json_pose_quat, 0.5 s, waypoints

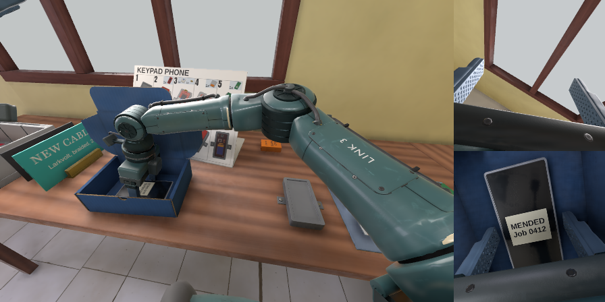R 476 128 18, 7 19 -98, 95 -32 1, 82. L 463 176 415, 67 -62 41, 70 71 -7, 110. Base. Head -14 35. Camera 114 -22 370, 79 -20 -58, -25 -97 0
{"right": {"position": [0.476, 0.128, 0.018], "rotation": [0.058, -0.809, -0.578, -0.086], "gripper": 0.082}, "left": {"position": [0.463, 0.176, 0.415], "rotation": [0.769, 0.178, 0.513, -0.337], "gripper": 0.110}, "base": [0.000, 0.000, 0.000], "head": [-0.249, 0.619]}

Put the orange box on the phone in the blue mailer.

{"right": {"position": [0.462, 0.105, 0.096], "rotation": [0.057, -0.809, -0.578, -0.087], "gripper": 0.068}, "left": {"position": [0.463, 0.176, 0.416]}}
